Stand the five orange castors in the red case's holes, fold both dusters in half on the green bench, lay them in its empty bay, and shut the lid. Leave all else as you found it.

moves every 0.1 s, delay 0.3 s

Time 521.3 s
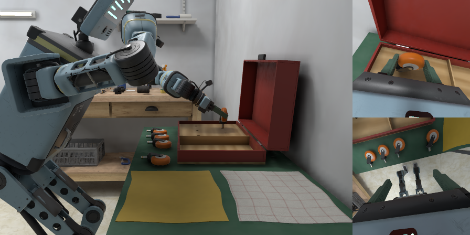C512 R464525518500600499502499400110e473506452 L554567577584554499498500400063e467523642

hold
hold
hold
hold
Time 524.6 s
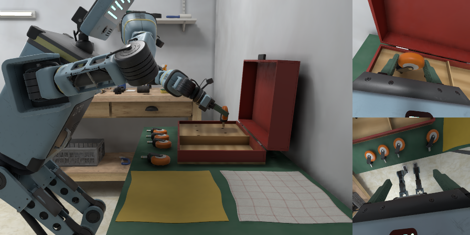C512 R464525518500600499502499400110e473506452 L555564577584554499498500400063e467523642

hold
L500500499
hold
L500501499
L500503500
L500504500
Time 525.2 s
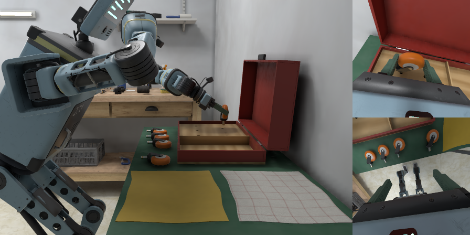C512 R464525518500600499502499400110e473506452 L555564577584554499498500400063e467523642

L500505500500500499500
L500505500
L500504500
L500503500
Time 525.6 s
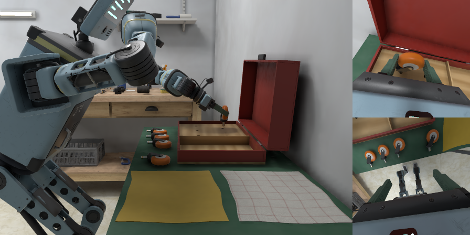C512 R464525518500600499502499400110e473506452 L555565577584554499498500400063e467524642

L500503500
L500502500
L500504500
L500505500
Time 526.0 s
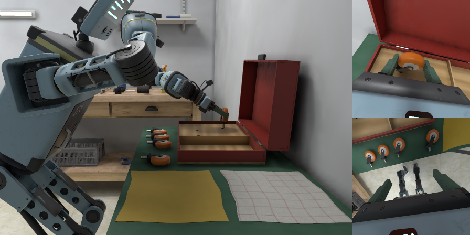C512 R464525518500600499502499400110e473506452 L555567577584554499498500400063e467525642

L500500500
hold
hold
hold
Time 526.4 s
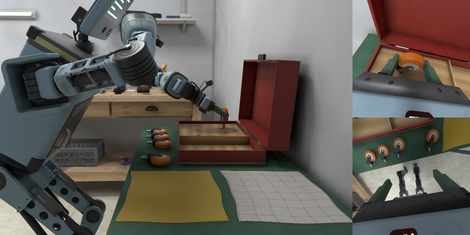C512 R463525518500600499502499400110e473506452 L555567577585553499498501400063e467525642

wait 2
L500498500
L500496500
L500494500
L500493500
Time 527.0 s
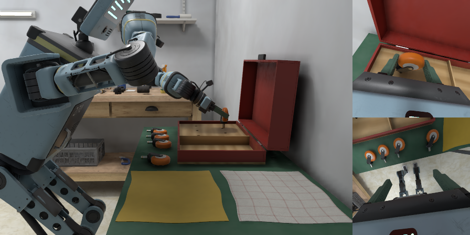C512 R464525518500600499502499400110e473506452 L555567577585553499498501400063e467525642

L501493500
L501494500
L500496500
L500498500499500501500
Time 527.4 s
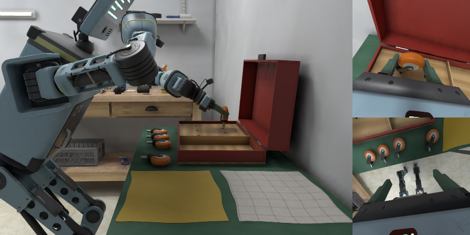C512 R464525518500600499502499400110e473506452 L556565577584554499498500400063e467525642

hold
L500499500500500500500
hold
hold
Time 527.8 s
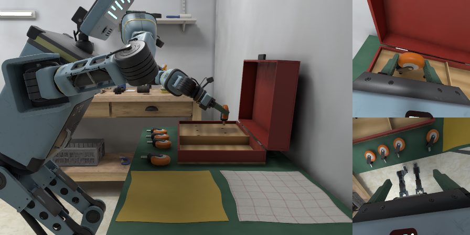C512 R464525518500600499502499400110e473506452 L556564577584554498498500400063e467524642

L499500500
L498501500
L497502500
L497503500501500499500
L499504500
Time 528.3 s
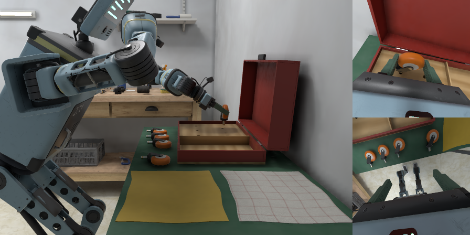C512 R464525518500600499502499400110e473506452 L555564577584554499498500400063e467524642

L500504500
L500504499
L499504499
L499504500
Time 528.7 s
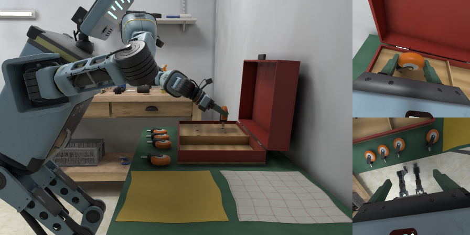C512 R464525518500600499502499400110e473506452 L555565577584554499498501400063e467525642

L500503500
L500503500
L500503500
L500500500
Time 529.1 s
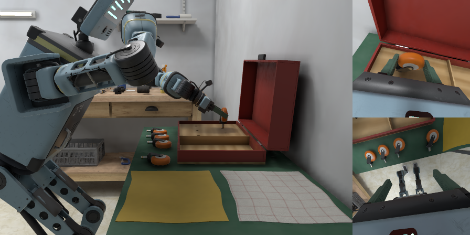C512 R464525518500600499502499400110e473506452 L555567577584554499498501400063e467526642

hold
hold
hold
hold
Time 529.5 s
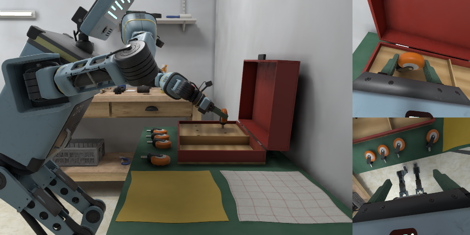C512 R464525518500600499502499400110e473506452 L555568577584554499498501400063e467526642

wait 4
L500500500
L500501500
L500503500
L500504500
L500504500
L500504501
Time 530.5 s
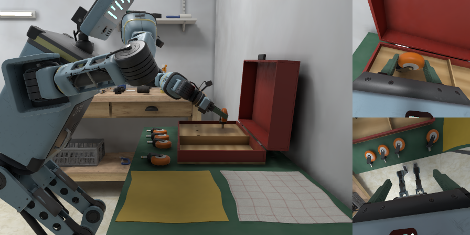C512 R464525518500600499502499400110e473506452 L554568577584554499498501400063e467527642

L500505501
L500506501
L500506501
L500505501
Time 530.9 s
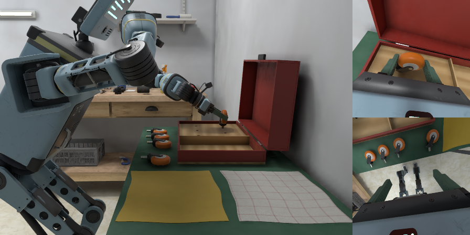C512 R464525518500600499502499400110e473506452 L554570577584554499498500400063e467528642

L500505501
L500504501
hold
hold
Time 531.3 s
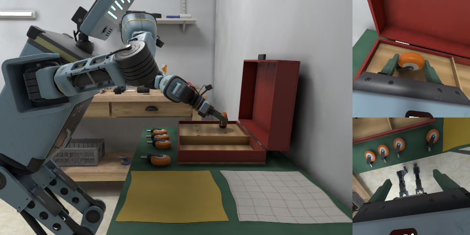C512 R464525518500600499502499400110e473506452 L554572577584554499498500400063e467529642

L500500500500500500500
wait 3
L500500500500500500516
hold
hold
L500500500
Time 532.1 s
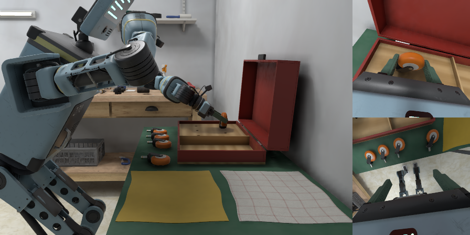C512 R464525518500600499502499400110e473506452 L554572577585553499498500400063e467530642

hold
L498497500
L496493501500500501500
L492486500500500502500
L487480498500500504500
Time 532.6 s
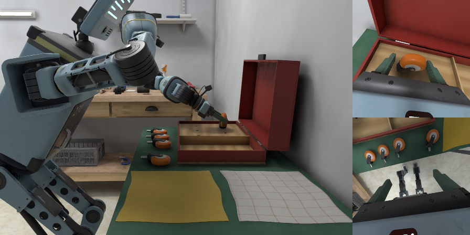C512 R464525518500600499502499400110e473506452 L554572577585553499498500400079e467530642

L479479496500500509500
L471482494499500515500e499477503
L463489491499499522500
L457495488499498529500
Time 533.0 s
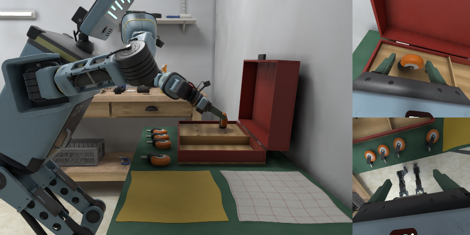C512 R464525518500600499502499400110e473506452 L551567577583556499498500400079e466526644

L452501485498499533500
L450503485498499535500e506491486
L449505485498499536500e507493483
L448505484498498536500
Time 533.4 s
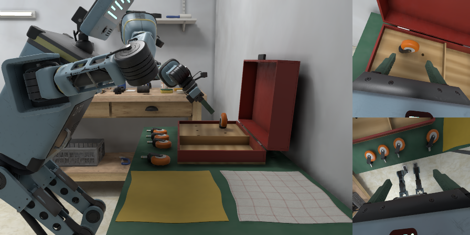C512 R464525518500600499502499400110e473506452 L536561573562578499500499400079e467518643

L448507484499498536500
L449510485500498536500
L450511486499499535500
L452512486499499533500
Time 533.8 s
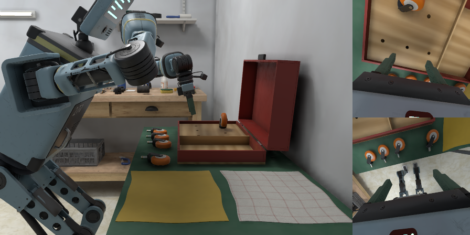C512 R464525518500600499502499400110e473505452 L514563567515599497504496400079e469515637

L461514489500499527500e504521486
L471516491500499521500e502519490
L482516495500499513500e501515494
L490514497500499507500e500511497
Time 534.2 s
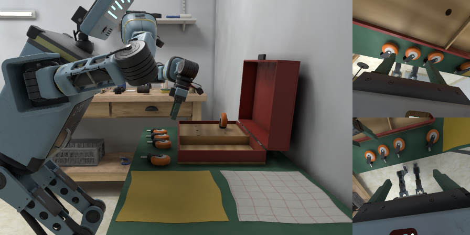C512 R464525518500600499502499400110e473506452 L492567560464593496508498400079e472523629

L496509499
L499505500500500501500
L500502500
hold
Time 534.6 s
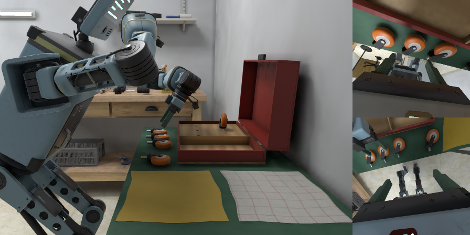C512 R464525518500600499502499400110e473506452 L483574558444583495510500400079e473530626

hold
L500506499
L499512499
L498520499
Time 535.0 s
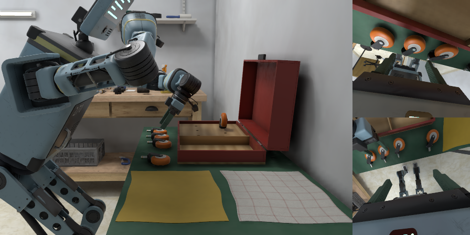C512 R464525518500600499502499400110e473506452 L482575558444583495509500400079e473531626

L498526498500500499500
L499525498
L500520499
L501514500
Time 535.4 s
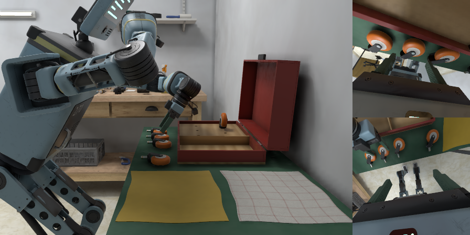C512 R464525518500600499502499400110e473506452 L482580557444583495509500400079e472533626

L500508500
L500503500
hold
L500500500500500500473
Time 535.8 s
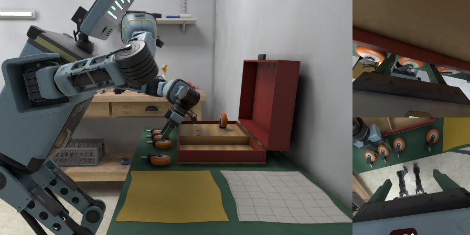C512 R464525518500600499502499400110e473506452 L482589557445583495509500400079e472538625

hold
hold
hold
hold
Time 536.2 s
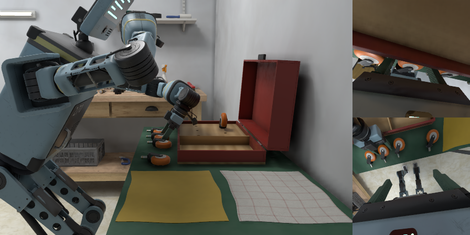C512 R464525518500600499502499400110e473506452 L482590557445583495509500400067e472538625

hold
L500495500
L501489500
L503481500500500498500e502486502
L507474500500500495500
L516467500500500490500
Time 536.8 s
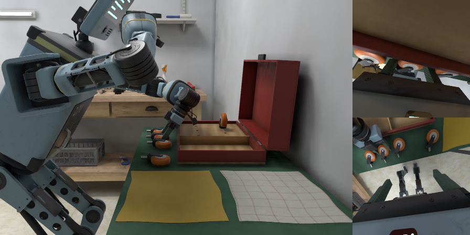C512 R464525518500600499502499400110e473506452 L482589557445583495509500400063e472538625

L526464500500501484500
L538464499500501477500
L547466498500501472500
L552469498501501468500e500467498
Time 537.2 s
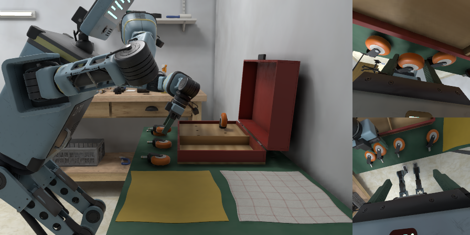C512 R464525518500600499502499400110e473506452 L486578557452588495509500400063e473531626

L555472498501502466500e498472501
L557477498501502465500e498477500
L557482498501502465500
L557487498502502464500
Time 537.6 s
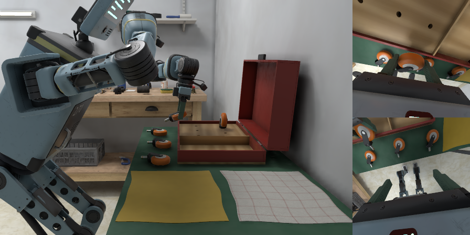C512 R464525518500600499502499400110e473506452 L508562556497600497506497400063e473514626

L556493499502501464500
L554499498502501466500
L549505498502501469500e502510496
L538511498501501475500
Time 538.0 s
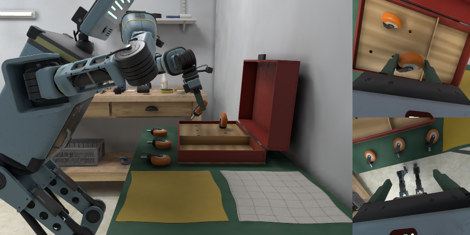C512 R464525518500600499502499400110e473506452 L533555555547588499501498400063e473511626

L527516499501501481500
L515518500501501489500
L506517500500501495500
L502511500
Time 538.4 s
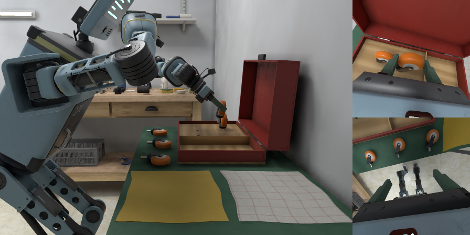C512 R464525518500600499502499400110e473506452 L550557555577564499499500400063e473515624

L500507500
hold
hold
hold
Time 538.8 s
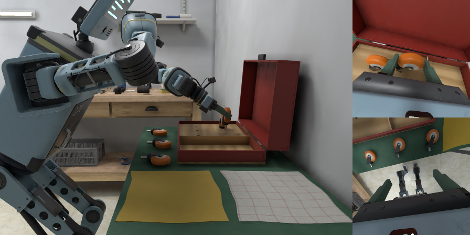C512 R464525518500600499502499400110e473506452 L555563555583555499498501400063e474520623

hold
L499501500
L499502500501500499500
L499503500
L499504499
L500505499
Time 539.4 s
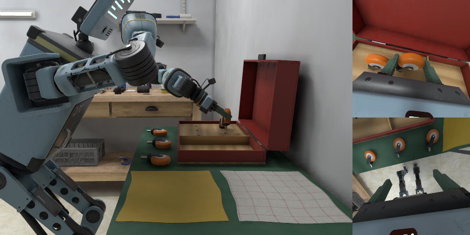C512 R464525518500600499502499400110e473506452 L554564554583556498498501400063e474521623

L500504500
L500503501
L500503501
L500503500
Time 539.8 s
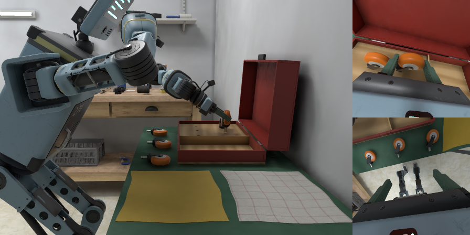C512 R464525518500600499502499400110e473506452 L554566554584555499498502400063e474522623

L500503500
L500504500
L500504500
L499504500e501499498
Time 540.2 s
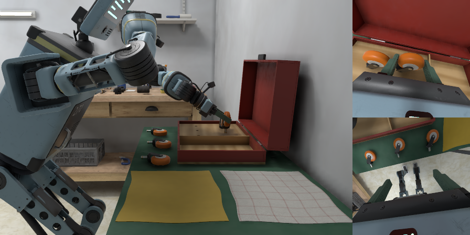C512 R464525518500600499502499400110e473506452 L554567554584555499498502400063e474523623

L499505500
L500505500
L500505500
L500505500
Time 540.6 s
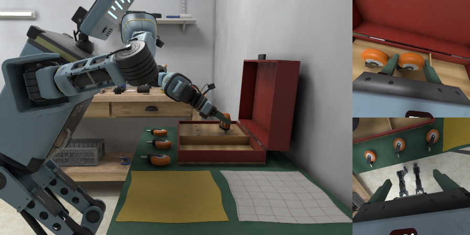C512 R464525518500600499502499400110e473506452 L554570554584555499498502400063e474524623

L500505500
L500504500
L500503500
hold
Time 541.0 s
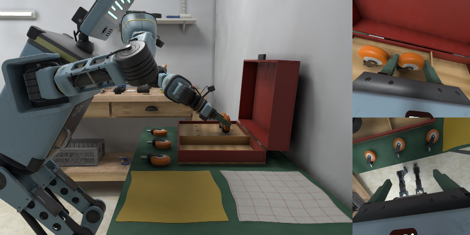C512 R464525518500600499502499400110e473506452 L554572554584555499498502400063e474525623

hold
L500500500500500500500
hold
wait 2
L500500500500500500516
